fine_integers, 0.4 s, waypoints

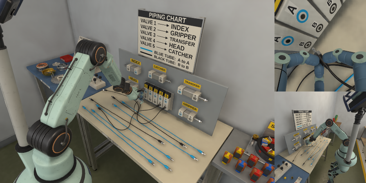R 625 115 70, 67 -13 -73, -74 -11 -66, 8, tips 0 -11 131, 13 6 133, -10 4 133. Base. Camera -125 -561 799, 61 58 -55, 69 -72 0
62537,11492,6968,-18954,17877,-8646,825,0,-1070,13058,1350,561,13271,-1043,367,13270,0,0,0

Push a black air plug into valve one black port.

63063,11517,6815,-19364,17205,-8433,0,0,-1227,13153,947,560,13075,-647,375,13066,29,1,0
